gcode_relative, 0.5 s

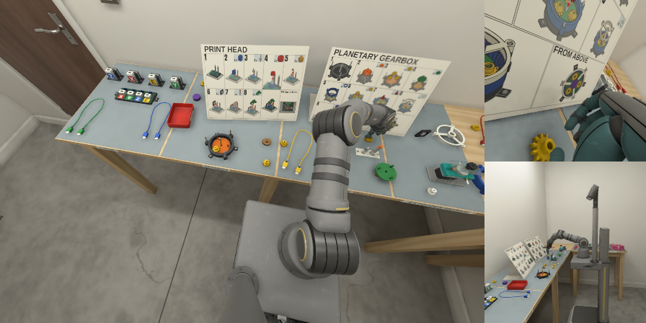R 570 -295 34, 3 -5 -100, 50 -86 5, 15, tips 14 20 90, 14 59 91, 6 36 62. Base. Camera 3 170 686, 46 9 -89, 19 -98 0

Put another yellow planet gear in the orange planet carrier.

G91 G1 X0.2 Y-0.7 Z-15.3 A0.0 B0.0 C0.0 S14.6
